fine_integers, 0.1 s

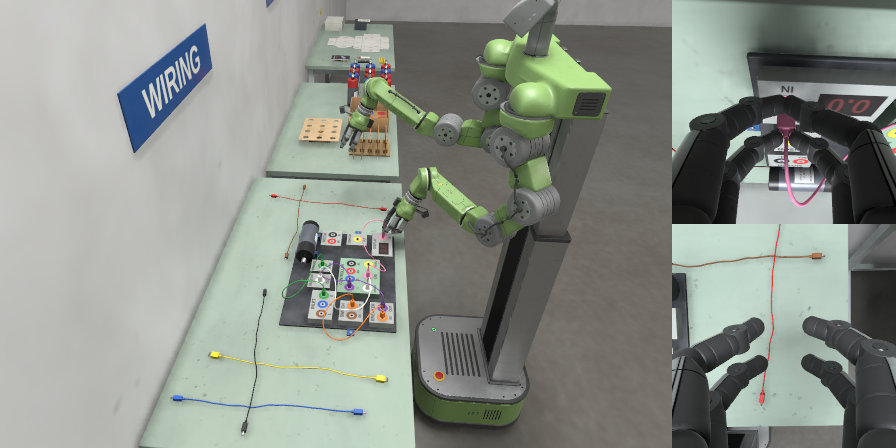R 568 -338 1069, 41 0 -91, 0 -100 0, 30, tips 18 -23 147, 18 23 146, -18 23 147, -18 -23 147. L 390 -53 868, 46 0 -89, -1 100 -1, 0, tips 18 5 141, 18 -5 142, -18 -8 147, -18 13 147. Base. Camera 473 1369 1925, 7 -80 -59, -100 -8 0
56809,-33836,106854,-30702,34,-6572,3034,1843,-2315,14658,1842,2319,14642,-1842,2308,14666,-1842,-2282,14651,38962,-5262,86794,-187,26589,-82,0,1842,500,14143,1842,-492,14214,-1842,-795,14714,-1842,1250,14705,0,0,0

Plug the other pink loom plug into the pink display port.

56831,-33853,106835,-30699,35,-6570,3001,1844,-2250,14654,1842,2325,14636,-1842,2262,14662,-1842,-2341,14648,38894,-5161,86042,-180,26588,-100,0,1842,800,14243,1842,-592,14314,-1842,405,14114,-1842,50,14205,-11,-3,1
